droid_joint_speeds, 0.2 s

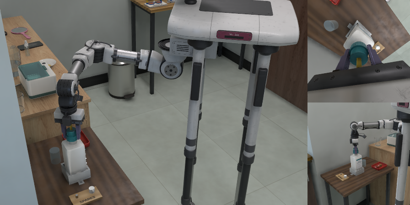R joints -4 100 -89 92 -80 91 3, 589 420 212, 0 0 -100, -100 -5 0, 46. Torso joints 601. Base. Camera 26 1685 1204, 15 -84 -53, -98 -18 1

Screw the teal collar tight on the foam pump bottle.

[-0.02, 0.13, -0.13, -0.01, 0.10, -0.09, 2.15, 0.68, 0.000, 0.000, 0.000, 0.00]
